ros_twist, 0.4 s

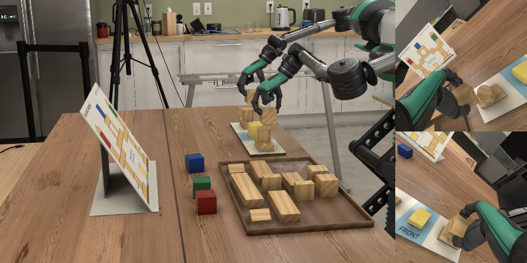R 446 -416 168, 0 1 -100, 100 -1 0, 46, tips 15 16 124, 23 77 125, 7 77 125, -10 43 56, -22 42 51. L 453 -124 163, 0 1 -100, -100 2 0, 46, tips 14 -16 125, 24 -76 125, 6 -77 125, -10 -42 56, -22 -42 51. Base. Camera 872 1543 580, -10 -96 -28, -99 11 -2

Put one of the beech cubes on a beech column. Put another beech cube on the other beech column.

right_twist: {linear: {x: 0.014, y: -0.104, z: -0.051}, angular: {x: 0.00, y: 0.00, z: 0.00}}
right_gripper: {position: 0.031}
right_thumb: {thumb_x: 0.000, thumb_y: 0.000, thumb_z: 0.000}
right_index: {index_x: 0.000, index_y: 0.000, index_z: 0.000}
right_middle: {middle_x: 0.000, middle_y: 0.000, middle_z: 0.000}
right_ring: {ring_x: 0.000, ring_y: 0.000, ring_z: 0.000}
right_little: {little_x: 0.000, little_y: 0.000, little_z: 0.000}
left_twist: {linear: {x: 0.002, y: -0.094, z: -0.041}, angular: {x: 0.00, y: 0.00, z: 0.00}}
left_gripper: {position: 0.031}
left_thumb: {thumb_x: 0.000, thumb_y: 0.000, thumb_z: 0.000}
left_index: {index_x: 0.000, index_y: 0.000, index_z: 0.000}
left_middle: {middle_x: 0.000, middle_y: 0.000, middle_z: 0.000}
left_ring: {ring_x: 0.000, ring_y: 0.000, ring_z: 0.000}
left_little: {little_x: 0.000, little_y: 0.000, little_z: 0.000}
cmd_vel: {linear: {x: 0.000, y: 0.000}, angular: {z: 0.000}}
